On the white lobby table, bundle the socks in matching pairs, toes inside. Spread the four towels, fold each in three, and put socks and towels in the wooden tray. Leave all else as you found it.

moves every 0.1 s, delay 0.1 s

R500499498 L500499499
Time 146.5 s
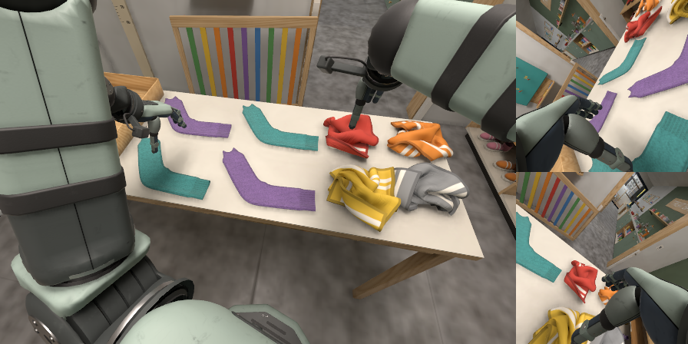C553 R553578346500600500549500587080t513490603i518589604m503590605r489590602e550517254 L445603352500600499452499412081t513510603i518411604m503411605r489410602e462510294 E529553

R500497498 L500497499
R500492499e500494502 L500492498e500494501
R501486499e500487502 L501485498e500486502
R501480498e500481502 L501479498e500480502
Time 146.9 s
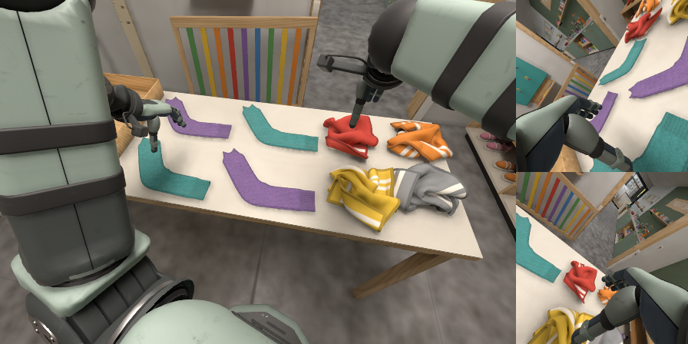C554 R553577346500600500549500587080t513490603i518589604m503590605r489590602e550518254 L445602352500600499452499412081t513510603i518411604m503411605r489410602e462511294 E529553

R500474498e499479501 L500475499e501478500
R500472498e499479500 L500472499e501477498
R500476498e499480501 L500475499e500479499
R501479499e500481502 L500478498e500480501
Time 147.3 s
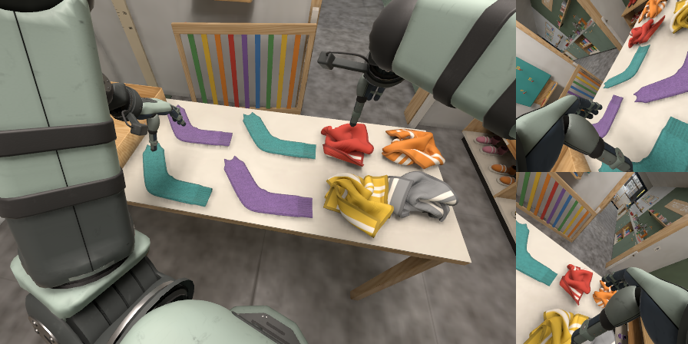C553 R552576346500600500549500587080t513490603i518589604m503590605r489590602e549518254 L445601352500600499452499412081t513510603i518411604m503411605r489410602e462510293 E529553

R501479499e500480502 L501479498e500480502
R501478499e500479501 L501478499e500479501
R500478498e500480501 L500478499e500480502
R500479498e500480502 L500478498e500480502
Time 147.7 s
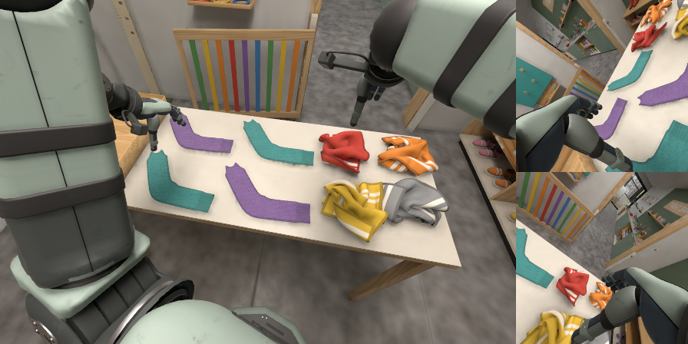C554 R553576346500600500549500587080t513490603i518589604m503590605r489590602e549518254 L445601352500600499452499412081t513510603i518411604m503411605r489410602e462510293 E529553

R500478498e500480502 L500478498e500479502
R501479498e500480502 L501478499e500480502
R501478498e500480501 L501478499e500479502
R501481498e500480502 L501481498e499480503
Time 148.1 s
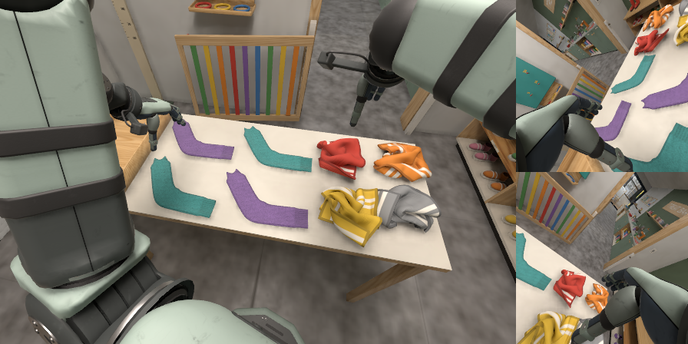C553 R553576346500600500549500587080t513490603i518589604m503590605r489590602e550518254 L445601352500600499452499412081t513510603i518411604m503411605r489410602e462510293 E529553

R500487498e501484503 L500487498e499484506
R500494499
hold
hold
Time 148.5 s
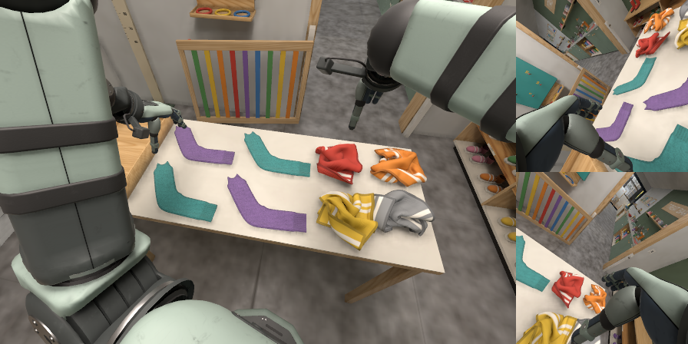C553 R553578346500600500549500587080t513490603i518589604m503590605r489590602e550517254 L445603352500600499452499412081t513510603i518411604m503411605r489410602e462510294 E529553

hold
hold
hold
B503506506
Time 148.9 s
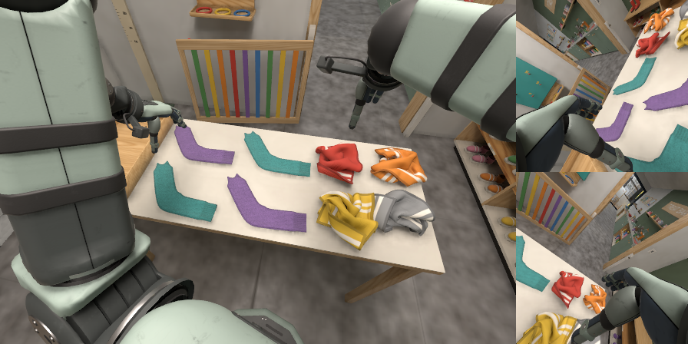C553 R553578346500600500549500587080t513490603i518589604m503590605r489590602e550517254 L445603352500600499452499412081t513510603i518411604m503411605r489410602e462510294 E529553

B509517516
B516530527
B521541536
B524549542
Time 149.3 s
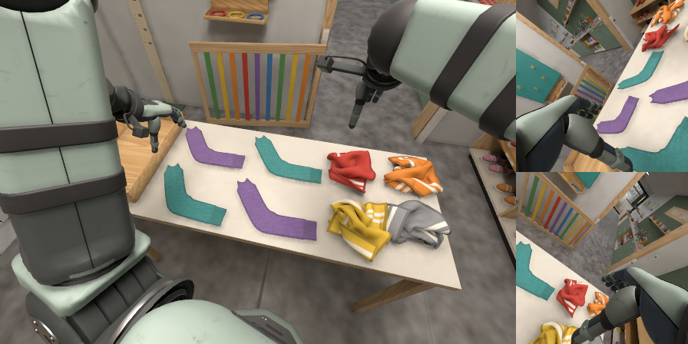C553 R552577347499600501549500587080t513490603i518589604m503590605r489590602e550517254 L444602353499600500452499412081t513510603i518411604m503411605r489410602e462510295 E529553

B527555548
B528556550
B527554549
B524549544
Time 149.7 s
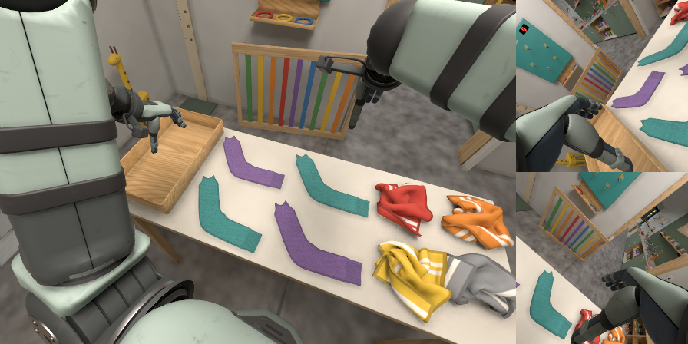C554 R552578346500600500549500587080t513490603i518589604m503590605r489590602e552517250 L445603351500600499452499412081t513510603i518411604m503411605r489410602e465510291 E529553

B521543538
B516533529
B511521519
B504508508
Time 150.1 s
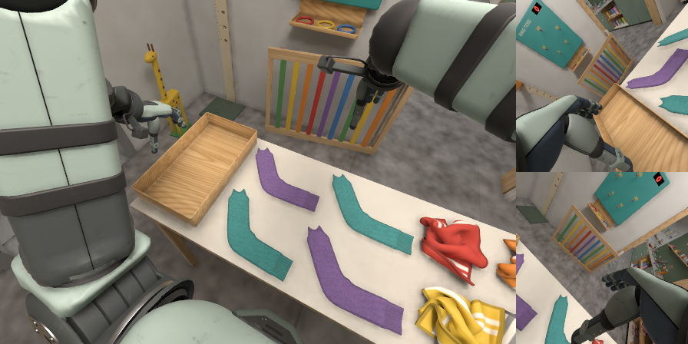C554 R553578345500600500549500587080t513490603i518589604m503590605r489590602e552517250 L445603351500600499452499412081t513510603i518411604m503411605r489410602e464510291 E529553

hold
hold
hold
hold
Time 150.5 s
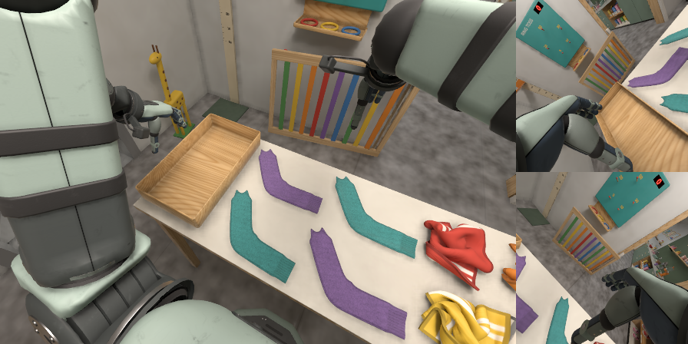C553 R553577346500600501549500587080t513490603i518589604m503590605r489590602e550517254 L445602351499600500452499412081t513510603i518411604m503411605r489410602e461510294 E529553

hold
hold
hold
hold
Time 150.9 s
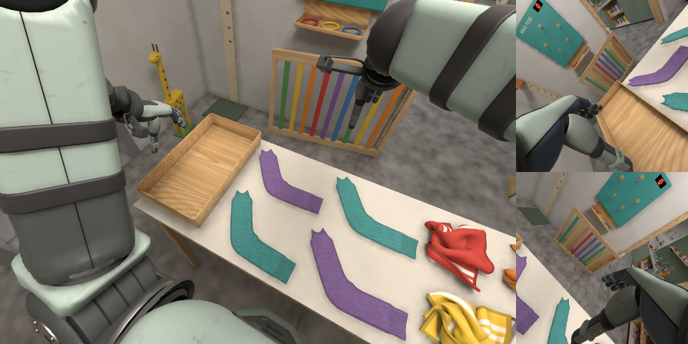C554 R553578346500600500549500587080t513490603i518589604m503590605r489590602e550517254 L445603351500600499452499412081t513510603i518411604m503411605r489410602e462510293 E529553

hold
hold
E491502
E468507
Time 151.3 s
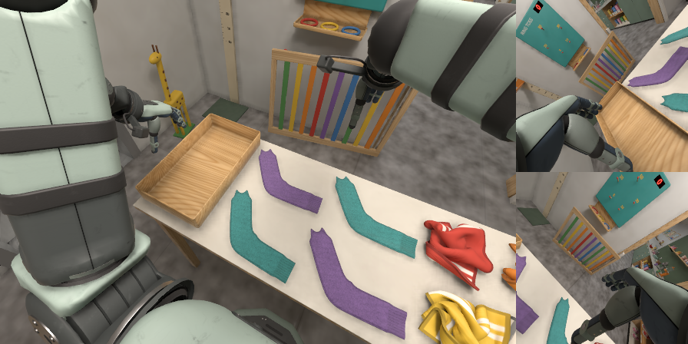C553 R552578346500600500549500587080t513490603i518589604m503590605r489590602e550517254 L444602352500600499452499412081t513510603i518411604m503411605r489410602e461510294 E528553

E438513
E417517
E417517
E440513
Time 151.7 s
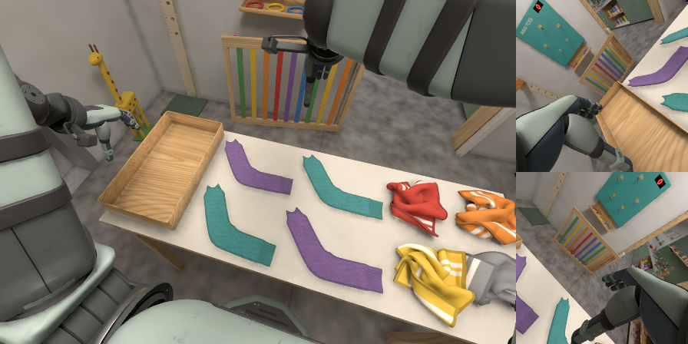C557 R517577357500600500521500598080t513490603i518589604m503590605r489590602e541516269 L412601331500600499479499402081t513510603i518411604m503411605r489410602e445509281 E512557

hold
hold
hold
hold
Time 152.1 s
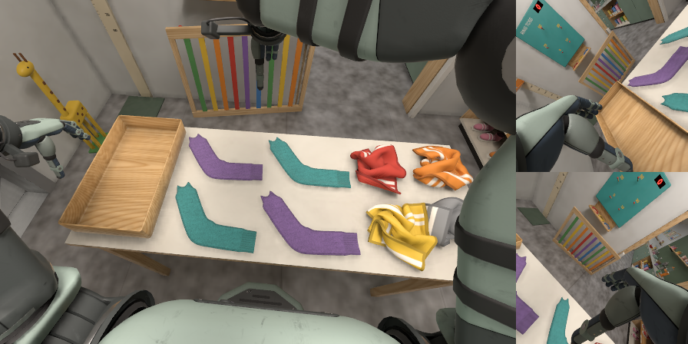C558 R502576359500600500510500599080t513490603i518589604m503590605r489590602e536515273 L401601321500600499491499400081t513510603i518411604m503411605r489410602e439508275 E505558

hold
hold
R511510497500498500500t500501500i500499500m500499500r500499500 L518506507500504500500t500499500i500501500m500501500r500501500
R521520495500496500500t500504501i500496501m500496500r500496500 L534512516500507500500t500496501i500504501m500504500r500505500
R527526494500495501500t500507501i500493501m500492500r500492500 L544515521500509500500t500493501i500507501m500508500r500508500
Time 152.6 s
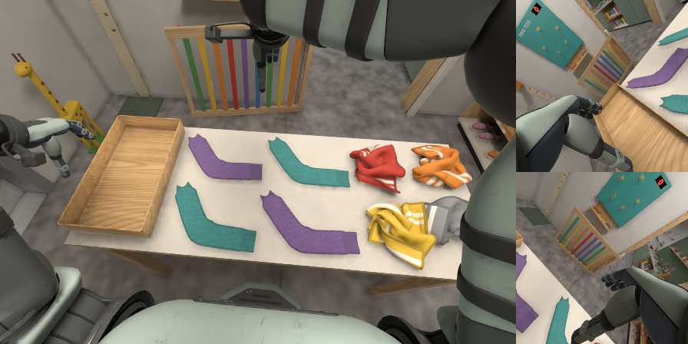C558 R505579359500600500508500600080t513490603i518588605m503589605r489589602e538515274 L406603324500600499487499401081t513510603i518412605m503411605r489411602e441509276 E505558

R527525495500495501500t500510501i500491501m500490500r500490500 L544515521500509501500t500490501i500509501m500510500r500510500
R526525494500495500500t500511500i500489500m500489500r500489500 L542516520500509500500t500489500i500511500m500511500r500510500
R524524493500495500500t500511500i500489500m500489500r500489500 L540515519501509500500t500489500i500511500m500511500r500511500
R523524493500494500500t500511500i500489500m500489500r500489500 L539515519501509500500t500489500i500511500m500511500r500511500
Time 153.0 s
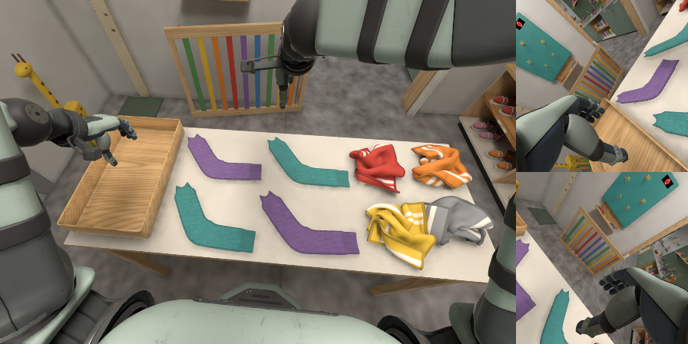C559 R516591356500600500500500600059t513503604i518575605m503576605r490575602e551514275 L425610333500600499473499404059t513496604i518425605m503425605r490424602e450513284 E505558

R524524494500495500500t500507500i500490500m500489500r500489500 L541516520500510500500t500493500i500510500m500511500r500511500
R525524495500495500500t500506500i500496500m500495500r500495500 L542515520500509500500t500494500i500504500m500505500r500505500e522517516
R525525495500495500500t500504500i500496500m500495500r500496500 L542515521501509500500t500496500i500504500m500505500r500504500e523517514
R525524494500495500500t500504500 L541515520501509500500t500496500r500502500e515514511
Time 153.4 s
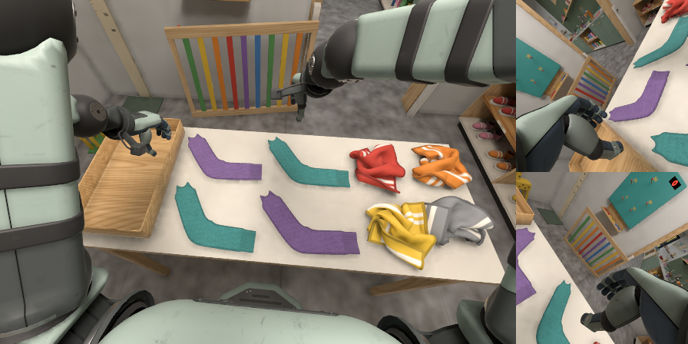C559 R526602354500600500492500600042t513512605i518566606m503566605r490566602e560517277 L442618343500600499460499408042t513488605i518434606m503434605r490433602e460520290 E505558

R524524494500495500500t500502500m500499500 L540515519500509500500t500498500m500501500e506510508
R524524494500495500500t500510499i500493499m500497499 L540515519500509500500t500490499i500507499m500503499e500508508
R524524494500495500500t499500500i500499500m500499500 L540515520501509500500t499500500i500501500m500501500e503512511
R524524494500495500500t500499500i500501500 L541515521501509500500t500501500i500499500m499500500e504515513
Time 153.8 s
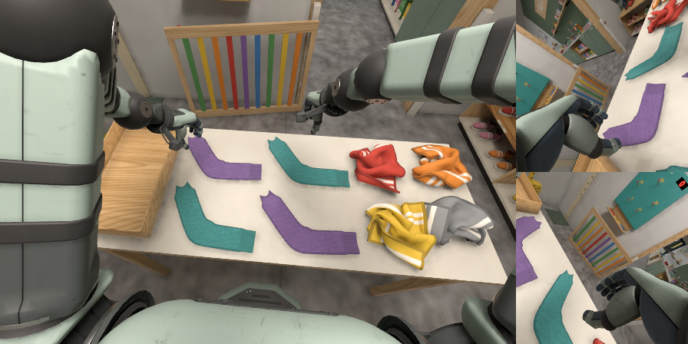C559 R535611352500600500485500599033t513517604i518561605m503564605r490565602e567519279 L457624350500600499449499414033t513483604i518439605m504437605r490435602e462522292 E505558

R524524495501495501500t500497500m500501500 L542516521501509500500t500503500m500499500e503517514
R524525495501495501500m500501500 L541515521500509500500m500499500
R524524495500495500500 L541515520500509500500e504522515
R523524494500495500500 L540515519501509500500e502522515
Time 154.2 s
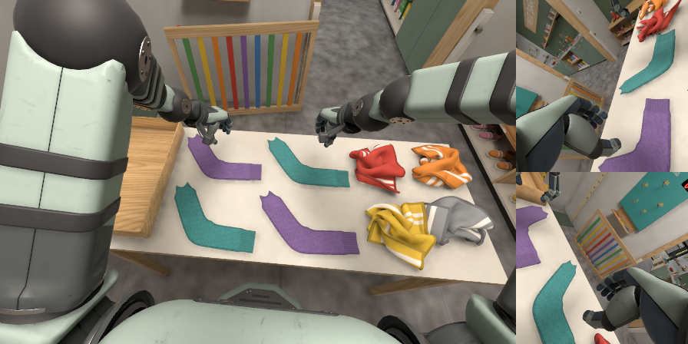C559 R545622350500600500478500598036t512515604i518564605m503564605r490565602e576525281 L475631359499600499438499421037t513485604i518436605m503436605r490435602e464529297 E505558

R523524494500495500500 L540516520501509499500
R523524494500495500500 L540516520501510500500e503529517
R524525495500495500500 L540516520500510500500e502532516
R524525495500495500500 L540515521500509500500e504536515
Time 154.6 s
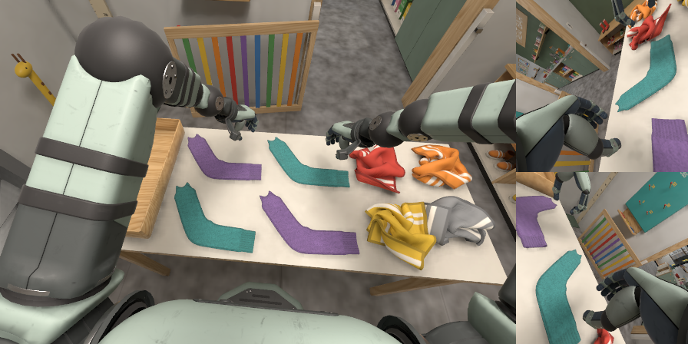C559 R556633348500600500471500596036t512515604i518564605m503564605r490565602e585531282 L493638368500600500428500431037t513485604i518436605m503436605r490435602e465539303 E505558

R523524495500495500500 L540515520501509500500
R523524495500495500500 L540515520501509500500
R522524495501495500500 L538515519501508499500
R513522497501496500500 L528517511501507499500
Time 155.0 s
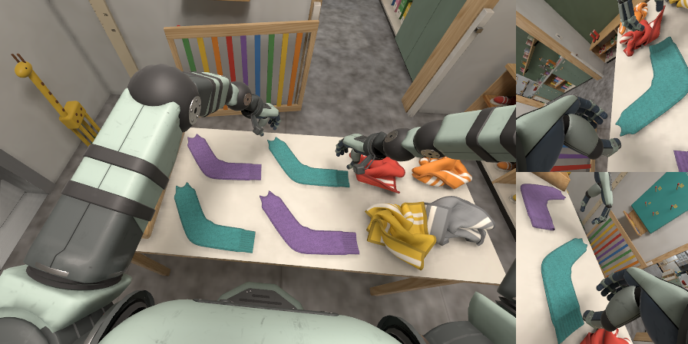C559 R566644346500600500463500593036t512515604i518564605m503564605r490565602e592539282 L509645377499600500419499441037t513485604i518436605m503436605r490435602e468555308 E505558

R504521498500497500500 L517519503501505499500
R498520499 L510519499501504500500
R497520499500499500500 L510520498500504500500
R498520499 L511521498500504500500
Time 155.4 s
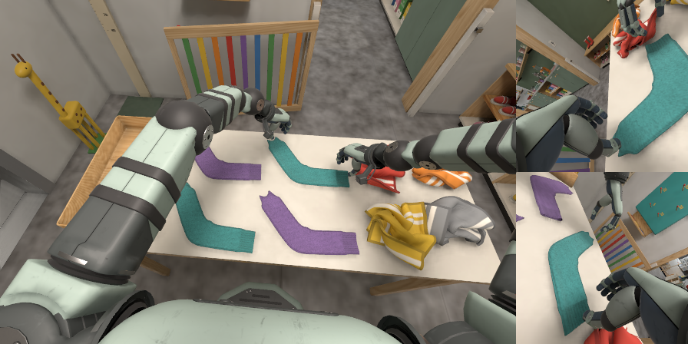C559 R568653346500600500460500592036t512515604i518564605m503564605r490565602e594547285 L517653379499600500415500447037t513485604i518436605m503436605r490435602e469571310 E505558

R499519499500498500500 L510519498500503499500
R499511499 L506511497501502499500
R499503499
hold
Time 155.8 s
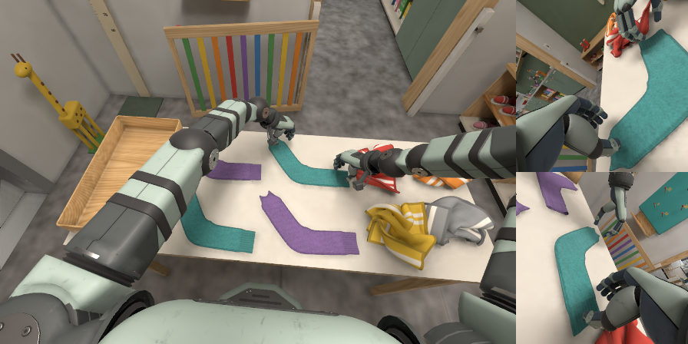C559 R568660345500600500458500591036t512515604i518564605m503564605r490565602e594553287 L521660379500600500413500450037t513485604i518436605m503436605r490435602e469585309 E505558

L498498497500500500500
hold
hold
hold
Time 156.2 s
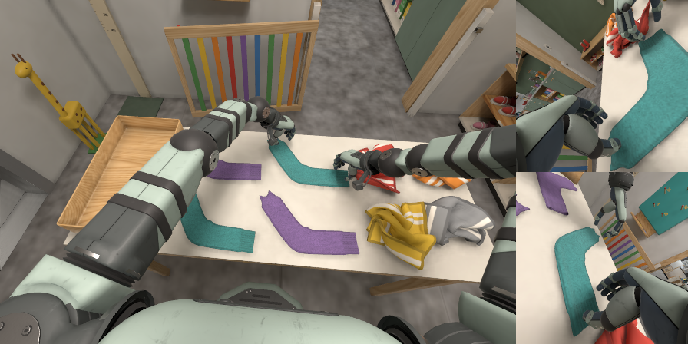C559 R568660346500600500458500591036t512515604i518564605m503564605r490565602e594553288 L521660379500600500413500451037t513485604i518436605m503436605r490435602e470586309 E505558

hold
hold
R499498498
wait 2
R498500499 L498499497
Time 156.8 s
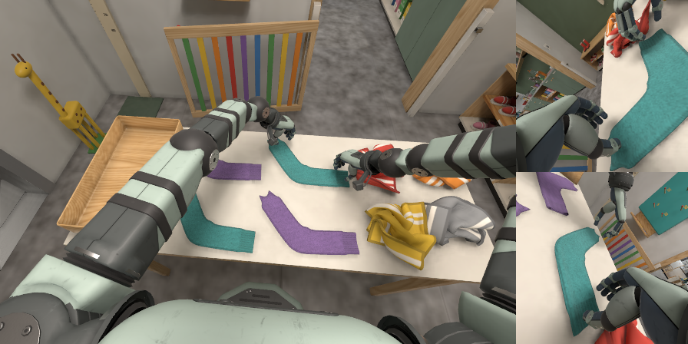C559 R568660346500600500458500591036t512515604i518564605m503564605r490565602e594553287 L521660379500600500413500450037t513485604i518436605m503436605r490435602e469586309 E505558

R498504499 L498503496
R498508499 L497508495
R498510499 L497511495
R499511499 L496511495
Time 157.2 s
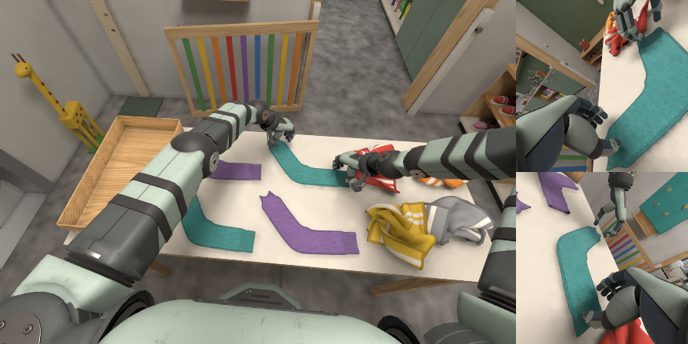C559 R567662346500600500458500591036t512515604i518564605m503564605r490565602e594554288 L521663379500600500413500450037t513485604i518436605m503436605r490435602e469587309 E505558

R499511499 L496510495
R498510499 L497509495
R498506499 L498505496
R499502499 L498501496
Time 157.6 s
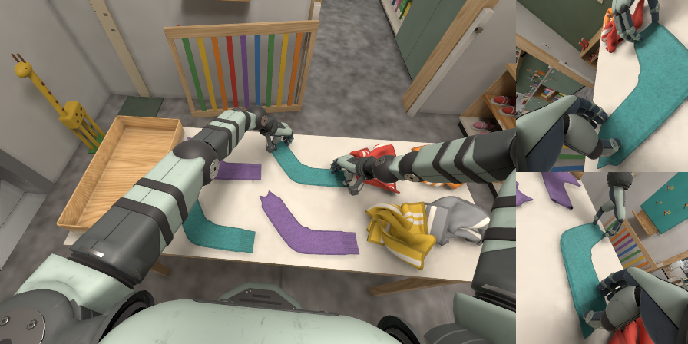C559 R567667346500600500458500591036t512515604i518564605m503564605r490565602e593558290 L520667378500600500413500450037t513485604i518436605m503436605r490435602e469592308 E505558

hold
hold
hold
hold
R499502499 L499501497
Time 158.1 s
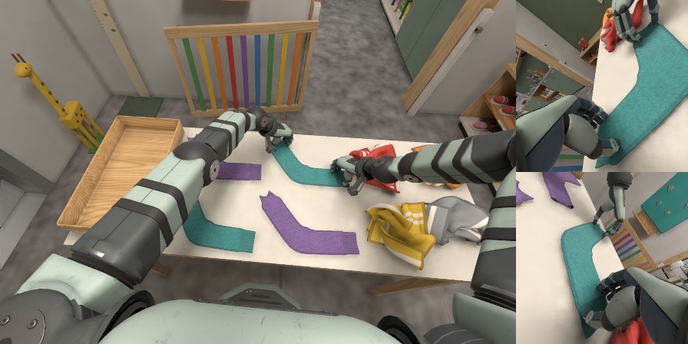C559 R567667346500600500458500591036t512515604i518564605m503564605r490565602e593559290 L520668378500600500413500450037t513485604i518436605m503436605r490435602e469592308 E505558

R499504499 L499504497
R499503499
hold
hold
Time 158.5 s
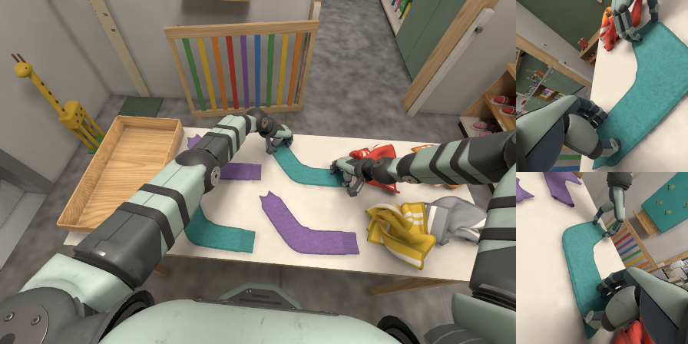C559 R567669346500600500458500591036t512515604i518564605m503564605r490565602e593560290 L520669378500600500413500450037t513485604i518436605m503436605r490435602e469597306 E505558

hold
hold
R499501499 L498500497
R499502499 L498501497e500502499
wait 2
